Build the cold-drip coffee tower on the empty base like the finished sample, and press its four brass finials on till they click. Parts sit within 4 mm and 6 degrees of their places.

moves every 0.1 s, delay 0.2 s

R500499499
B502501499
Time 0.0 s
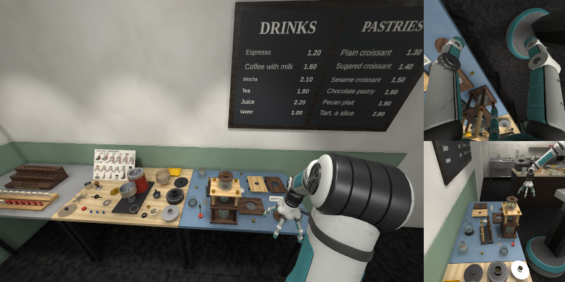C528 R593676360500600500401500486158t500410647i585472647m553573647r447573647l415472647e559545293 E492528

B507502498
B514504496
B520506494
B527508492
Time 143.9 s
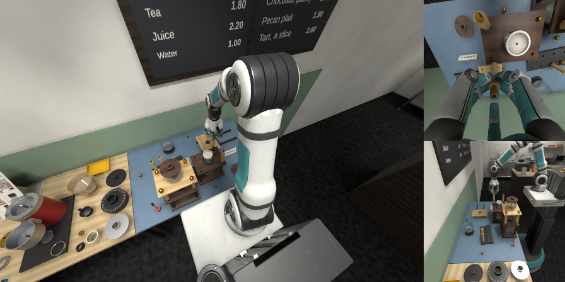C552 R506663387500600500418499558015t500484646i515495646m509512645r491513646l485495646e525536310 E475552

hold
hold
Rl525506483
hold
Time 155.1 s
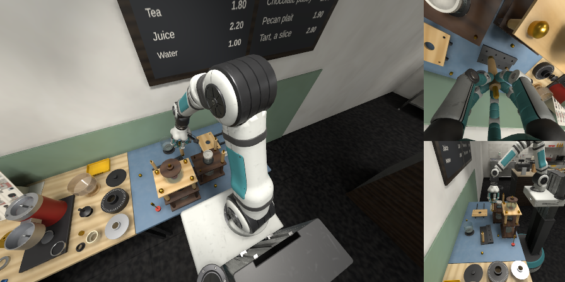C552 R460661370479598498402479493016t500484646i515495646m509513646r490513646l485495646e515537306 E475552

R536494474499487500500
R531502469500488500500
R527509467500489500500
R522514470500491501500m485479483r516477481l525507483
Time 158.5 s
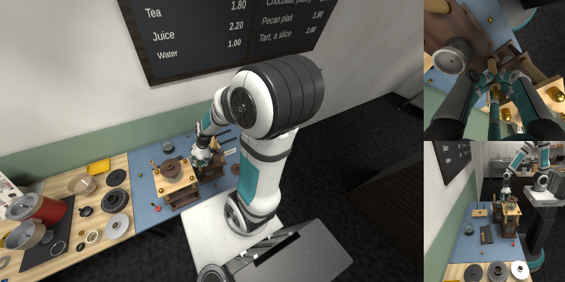C552 R485673348484598493410482459016t500484646i515495646m510513646r491513646l485495646e524532295 E475552

hold
Rt500513493i482505490m490486491r511484489l517505490
Rt500503498i496501498m498497498r503496498l504501498
Rt500499500i501500500m500501500r500501500l499500500
hold
Rt500500499m500500499r500500499l500500499
Rt500499499i500500499m500500499r500500499l500500499
Rt500497499i503499499m502502499r498502499l497499499
Rt500492500i508497500m505506500r495506500l492497500
Rt500492500i509497500m505507500r494507500l491497500
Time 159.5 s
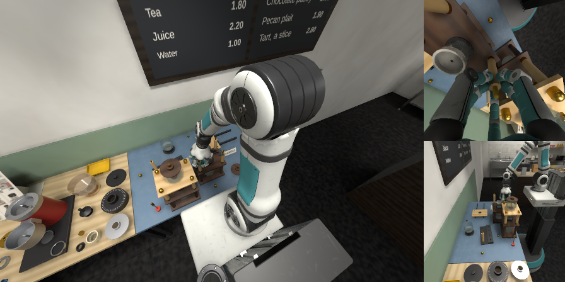C552 R485672348484598493410482459021t500482646i517495646m511515646r489515646l483495646e524532295 E475552

Rt500495501i506498501m503505501r496505501l494498501
hold
hold
R501498500
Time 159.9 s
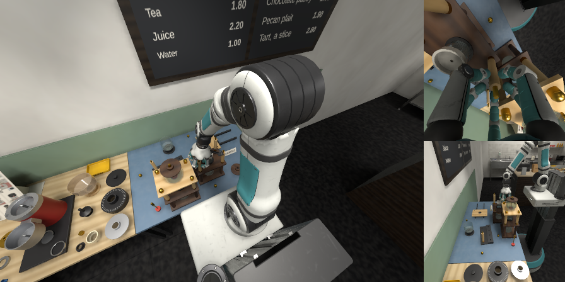C552 R485673348484598493410482459036t500474646i525492646m515521646r484521646l475492646e524532295 E475552

R501491500
R501482500
R502473499
R500468501
R495472506
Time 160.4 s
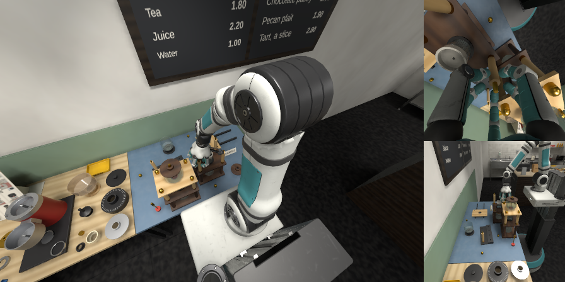C552 R485669348484598493410482459037t500474647i525492647m515522646r484522647l474492646e526532291 E475552

R487478513500500499500
R477484523500500498500
R470488529500500498500
R468495529
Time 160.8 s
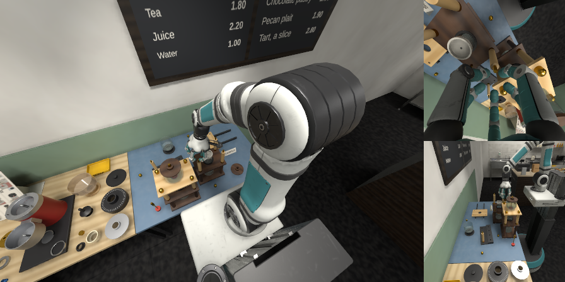C552 R482657351484599493410483459037t500474647i525492647m515522646r484522647l474492646e528531286 E475552

R467501525501500499500
R462508520501500498500
R457513516502500498500
R454519513502500498500
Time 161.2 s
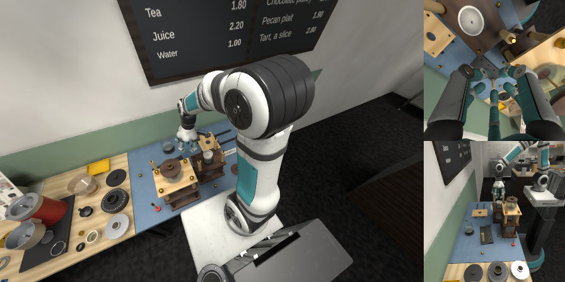C552 R468655363487599493410486459037t500474647i525492647m515522646r484522647l474492646e521533297 E475552

R453523509501501498500
R454525506501501498500
R454526504502500498500
R455527502502500499500
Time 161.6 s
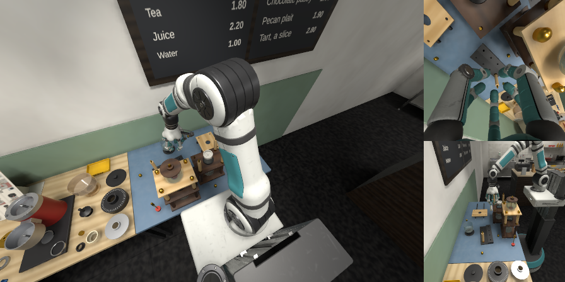C552 R448663369492600495409491459037t500474647i525492647m515522646r484522647l474492646e507540309 E475552

R455529501502500499500
R456530500502500498500
R456530500501500498500
R457531500501501499500
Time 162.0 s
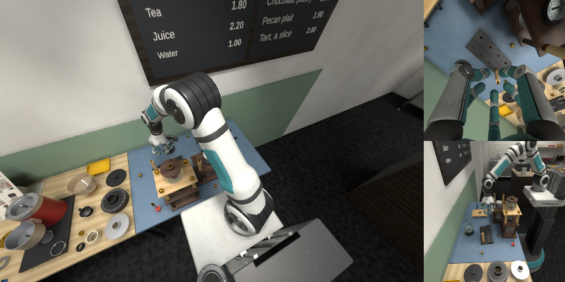C552 R428675370495600497409495459037t500474647i525492647m515522646r484522647l474492646e491551317 E475552

R459532501502501499500
R464531500501500499500
R472529500501500499500
R484524500
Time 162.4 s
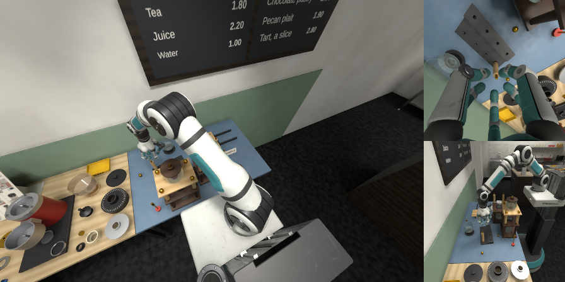C552 R409689371499600499408499460037t500474647i525492647m515522646r484522647l474492646e476567322 E475552

R494517500
R500508500
hold
hold
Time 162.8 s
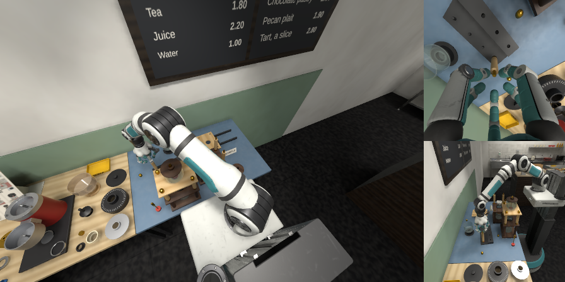C552 R400701371501600499408501460037t500474647i525492647m515522646r484522647l474492646e469578324 E475552

hold
R502507499
R502516498
R502521499
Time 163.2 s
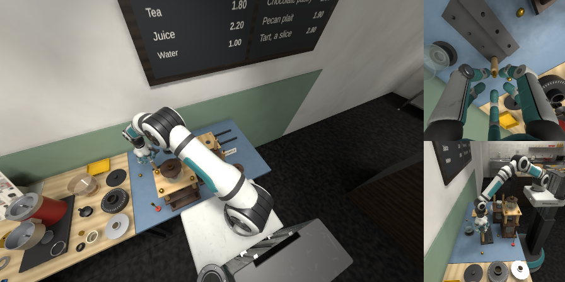C552 R400701371500600500408500460037t500474647i525492647m515522646r484522647l474492646e468578324 E475552

R501521500
R502520499
R502516499
R501508499
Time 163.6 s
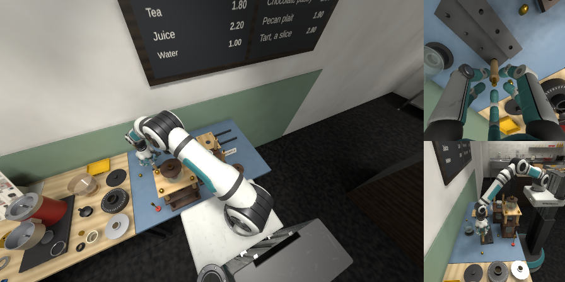C552 R400710371500600500408500460037t500474647i525492647m515522646r484522647l474492646e466584325 E475552

R501502500
hold
hold
Rt500502500i498501500m499499500r501499500l501500500
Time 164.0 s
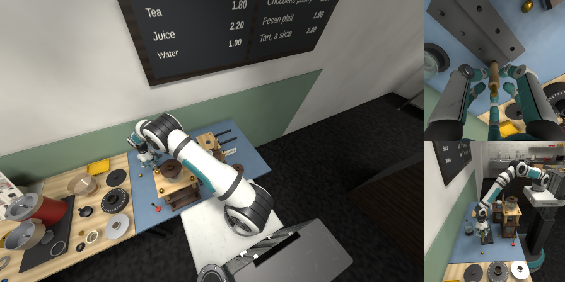C552 R400715371500600500408500460037t500474647i525492647m515522646r484522647l474492646e465587326 E475552

Rt500506500i495502500m497496500r503496500l504501500
Rt500509500i492503500m495493500r505493500l508502500
Rt500505500i490503500m494491500r507491500l510503500
Rt500506500i494502500m497496500r503496500l504501500
Rt500504500i495502500m497496500r503495500l505502500
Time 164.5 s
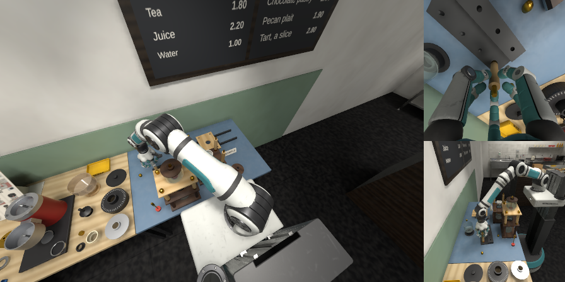C552 R400715371500600500408500460029t500479647i522493647m513519647r486519647l477493646e465587326 E475552

Rt500504498i494502497m497495497r504495497l505502498
Rt500511493i484505490m490486490r511486490l515505491
R502498499t500517489i475508483m485479483r516479482l523507484
R501490499t500518489i476508483m485479483r516478482l524508484
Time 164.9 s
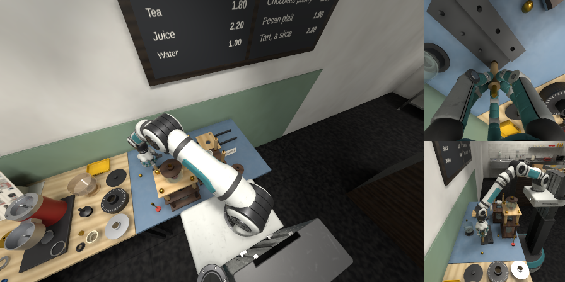C552 R400714371500600500408500460019t500483647i516495648m510514647r489514648l483495647e465587326 E475552

R502482499t500518489i475508482m485479482r516478481l524508483
R505478500i475508481
R510475500500501500500r516478481
R521472500500503500500l524509483
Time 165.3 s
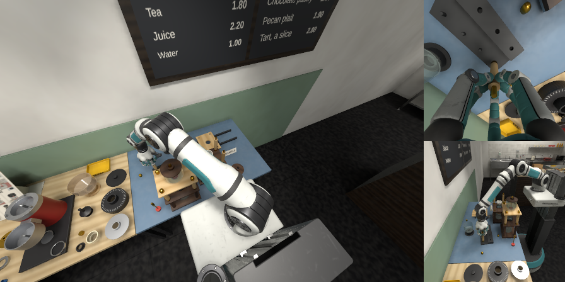C552 R401711370500600500408500460015t500484646i515495646m509512646r491513646l485495646e466584325 E475552

R532469500500505500500t500518488i475508482
R540468500500506500500
R543468500500507500500
R545469500500507500500
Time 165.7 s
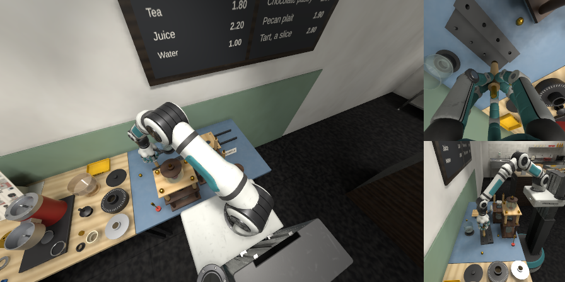C552 R407702371500600500407500463015t500484646i514495646m509512645r491513646l484495646e473572324 E475552

R546470500499508499500
R547471500499508499500
R547472500500508499500
R547472500500508500500
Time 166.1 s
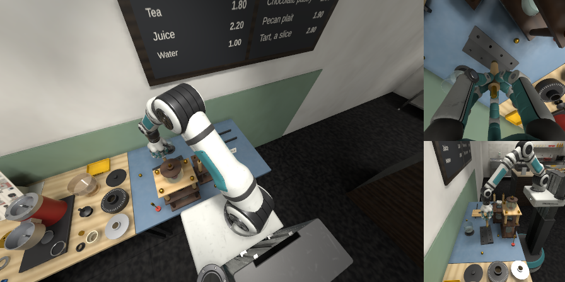C552 R427687371500600500403500474015t500484646i514495646m509512645r491513646l484495646e485557320 E475552

R546472500500508500500
R547473500500508499500
R548475500500507499500
R547477500499506499500
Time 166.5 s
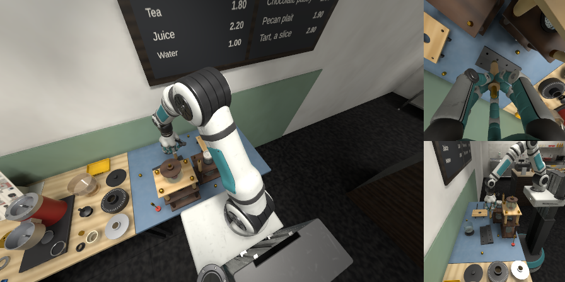C552 R447675371499600500401499486015t500484646i514495646m509512645r491513646l484495646e500545315 E475552

R544480500499506499500
R536487500500504500500
R527494500500502500500
R516502500500502499500
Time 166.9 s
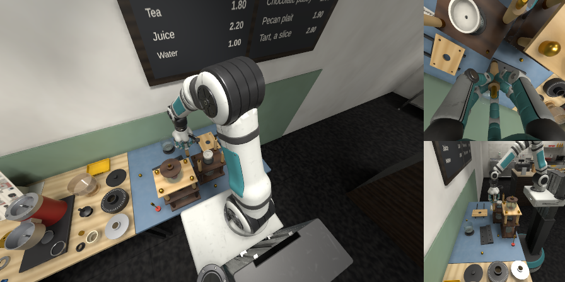C552 R467665371500600499400500496015t500484646i514495646m509512645r491513646l484495646e512538307 E475552

R508508500
R503507499
hold
hold
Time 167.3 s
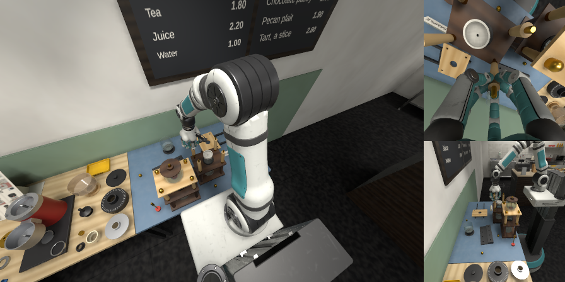C552 R474666372500600500400500499015t500484646i514495646m509512645r491513646l484495646e515537306 E475552

hold
R501500500i476509482m485480483r516477481l524510482
R501502500
R500504500
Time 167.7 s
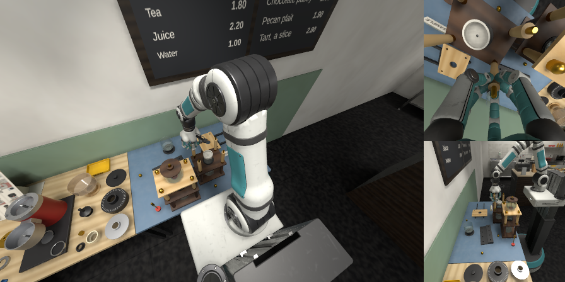C552 R474667371500600500400500499015t500484646i514495646m509512645r491513646l484495646e515537307 E475552

R501505499
R501505499
R502504499
R502504500
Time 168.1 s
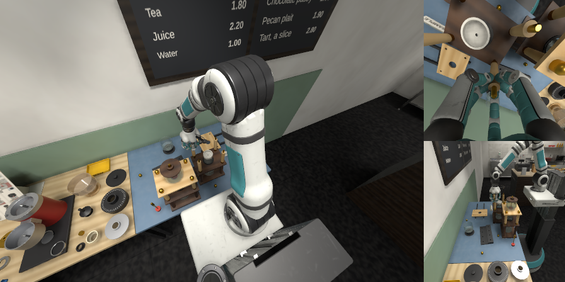C552 R474668372500600500400500499015t500484645i514496646m509513646r491513646l485495645e514537308 E475552

R502505500
R501505499
R501504499
R501504499
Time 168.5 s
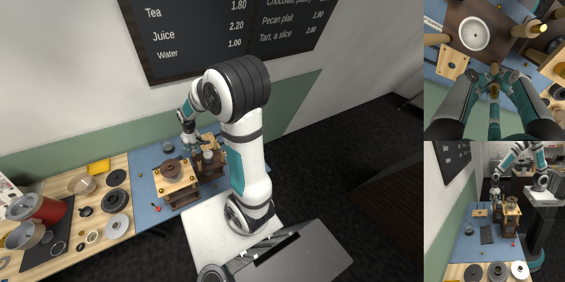C552 R474671372500600499400500499015t500484645i514496646m509513645r491513646l485495645e513538309 E475552

R502504500
R502502500
hold
R501501499
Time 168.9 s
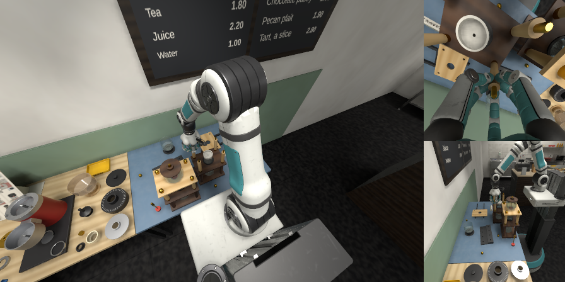C552 R474673372500600500400500499015t500485645i514496646m509513645r491513646l485495645e512539311 E475552

hold
R502499500
R502499500
hold
hold
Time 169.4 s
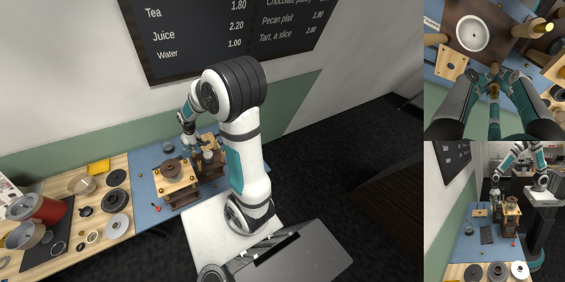C552 R474673372500600500400500499015t500485645i514496646m509513645r491513646l485495645e512539311 E475552

Rt500515491i479508486m487482486r514480484l520509486
Rt500506497i491503495m494492495r506491494l509504495
Rt500499500i500500501m500500501r500500501l500500501
Ri501500500m500501500r500501500l499500500
Rm500500499
Rt500500499i500500499m500500499r500500499l500500499
Rt500498499i502499499m501501499r499501499l498500499
Rt500493500i507498500m504505500r496505500l494498500
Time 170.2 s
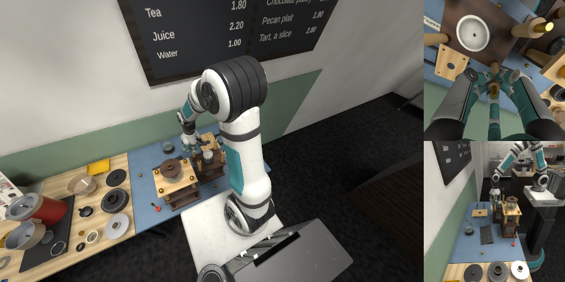C552 R474673372500600500400500499020t500482646i516495646m510514646r490515647l482494646e513539311 E475552

Rt500490501i510497500m506508500r494508500l491497500
Rt500493501i507497501m505506501r495506500l493498501
Rt500497501r498503500l497499501
hold
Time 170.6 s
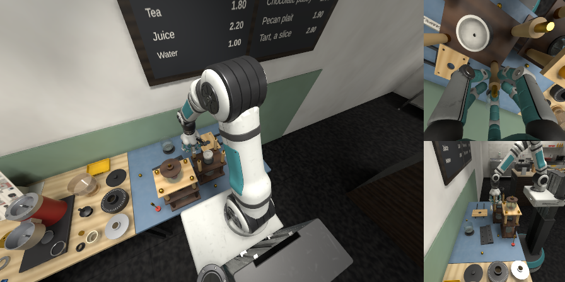C552 R474673372500600500400500499033t500475646i523493646m514519646r486520646l477493646e512539311 E475552

hold
R501495499
R501490499
R501482499
R502475500
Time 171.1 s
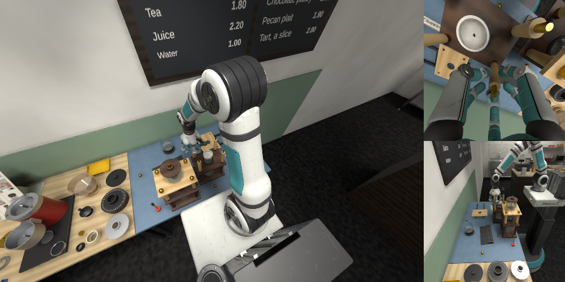C552 R474672372500600499400500499037t500473647i525492647m516521646r485522646l475492647e513538310 E475552

R502474500
R502477499
R501486499
hold
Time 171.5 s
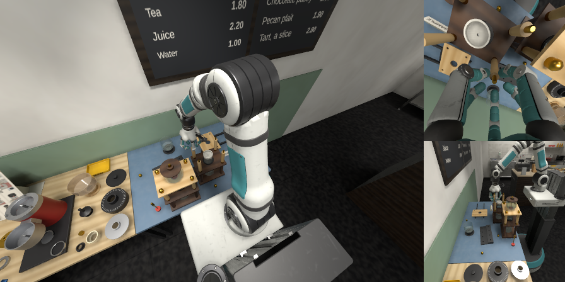C552 R474663372500600500400500499037t500473647i525492647m516521646r485522646l475492647e516536305 E475552

R501499500
R502499500
hold
hold
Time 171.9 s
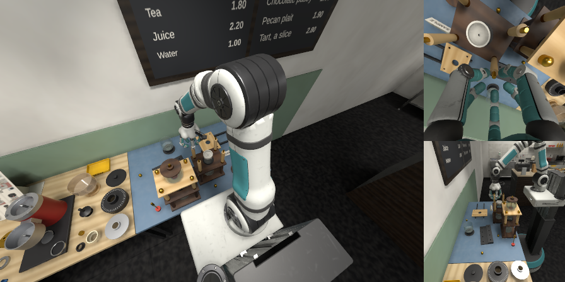C552 R474660372500600500400500499037t500473647i525492647m516521646r485522646l475492647e517535303 E475552

Rt500498501i503499501m501502501r499501501l497499501
Rt500486504i518495504m508512504r491511504l483494504
Rt500464506i549484503m521530506r478529506l451484504
Rt500449501i570477492m531543501r469543501l430477492
Rt500452496i562480485m529540496r471540496l437480485
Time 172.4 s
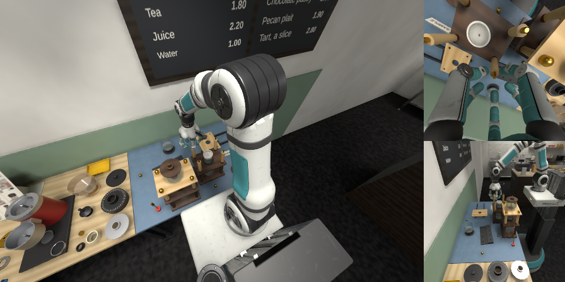C552 R474660372500600500400500499043t500470648i529490648m518524648r483524648l471491648e517535303 E475552

Rt500469494i545486479m519527494r481527494l455485478
hold
Ri512496491l488496490
Ri505498495l494498495
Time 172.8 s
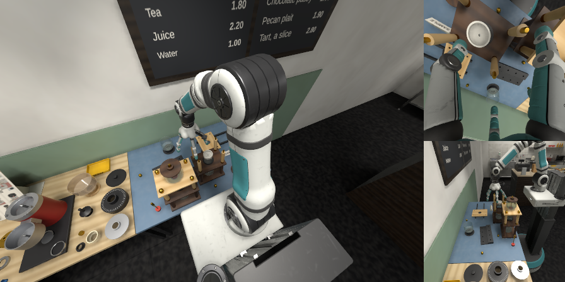C552 R474660372500600500400500499158t500412648i605466636m551570648r449570648l396466636e517535303 E475552

R501498500t500507500m500499500r501499500
R502495503t500511500m497496500r503496500
R503494507500499500500t500512500m495493500r505493500
R504498515500498500500t500509499m494491499r506492499
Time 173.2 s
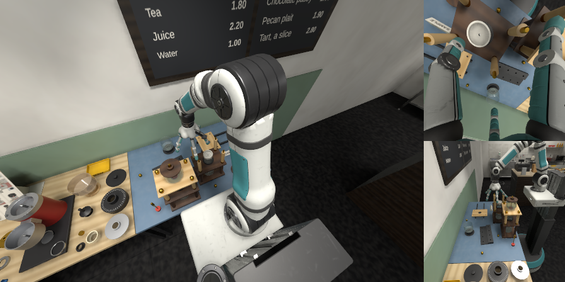C552 R474660372500600500400500499158t500411647i610464632m552573647r448572647l387463629e517535303 E475552

R506504522500497500500t500506499m494492499r506492499
R507510531500496501500t500505499m494492499r506492499
R507515536500495501500t500504500m494492500r506491500
R507519538501495500500t500505500m494491500r506491500
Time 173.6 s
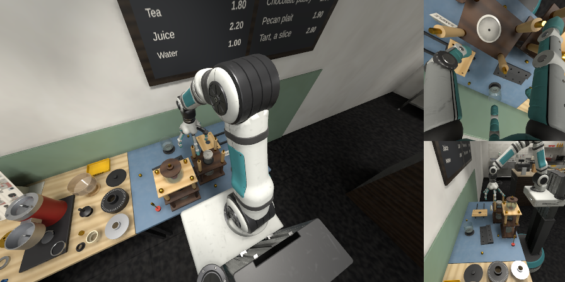C552 R475660380500600499400500495135t500426647i609464632m545562647r456562647l387463629e516537307 E475552

R508521538501494500500t500506500m494491500r506491500
R508522537501494500500t500507500m493491500r507491500
R508523536501494500500t500507500m493491500r507490500
R507525534501493500500t500508500m493490500r507490500
